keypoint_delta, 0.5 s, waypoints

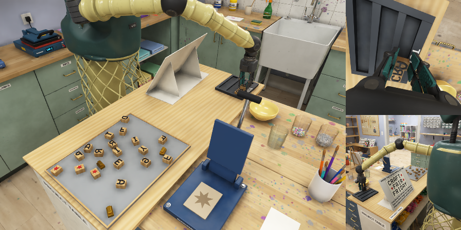R 416 719 1205, 2 100 -2, 76 -3 -65, 33. Base. Camera 770, 0 62 79, 100 0 0

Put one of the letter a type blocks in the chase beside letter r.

R486508512524501479511494491 B500500500
